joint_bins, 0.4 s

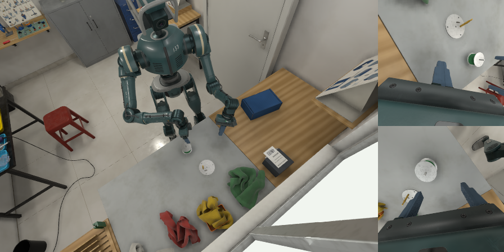R joints 56 17 -62 91 57 -96 169, 474 -29 138, 7 13 -99, -95 30 -2, 90. L joints 27 4 -1 94 29 -100 -8, 537 162 131, 29 -41 -86, -35 -89 30, 0. Torso joints 469. Base. Camera 1000 -87 1116, -51 7 -86, 32 94 -11

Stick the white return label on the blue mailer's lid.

128 128 128 128 128 128 128 209 128 128 128 128 128 128 128 1 128 131 95 120
